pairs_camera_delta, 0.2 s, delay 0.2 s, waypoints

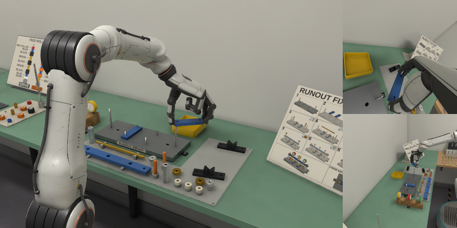R 63 17 1200, 0 91 41, 99 -7 15, 104, tips 21 5 177, 34 130 178, 9 130 178, -14 60 80, -31 59 72. Base. Camera 651, 0 -91 -42

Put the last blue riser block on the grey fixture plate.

position x=-47 y=-11 z=+23 rotation rx=+0.5 ry=-15.6 rz=-6.9 grip=-14 thumb thumb_x=+2 thumb_y=+40 thumb_z=-3 index index_x=-2 index_y=-23 index_z=+0 middle middle_x=-1 middle_y=-16 middle_z=-1 ring ring_x=+0 ring_y=+0 ring_z=+0 little little_x=+1 little_y=+0 little_z=+0 | base forward=+0 left=+0 turn_left=+0.0
